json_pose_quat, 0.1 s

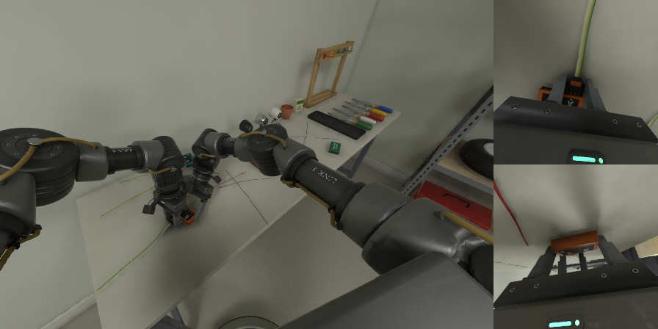R 558 46 821, -38 54 -75, -81 -58 -1, 79. L 539 105 815, -13 18 -97, 80 60 0, 34. Base. Head -20 43. Camera 128 -28 1412, 68 -25 -69, -34 -94 0
{"right": {"position": [0.558, 0.046, 0.821], "rotation": [0.166, -0.832, 0.425, 0.315], "gripper": 0.079}, "left": {"position": [0.539, 0.105, 0.815], "rotation": [0.101, -0.447, -0.887, -0.051], "gripper": 0.034}, "base": [0.000, 0.000, 0.000], "head": [-0.349, 0.757]}

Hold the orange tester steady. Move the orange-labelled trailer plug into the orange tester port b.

{"right": {"position": [0.563, 0.040, 0.822], "rotation": [0.164, -0.832, 0.430, 0.309], "gripper": 0.069}, "left": {"position": [0.534, 0.114, 0.814], "rotation": [0.115, -0.442, -0.888, -0.057], "gripper": 0.025}}
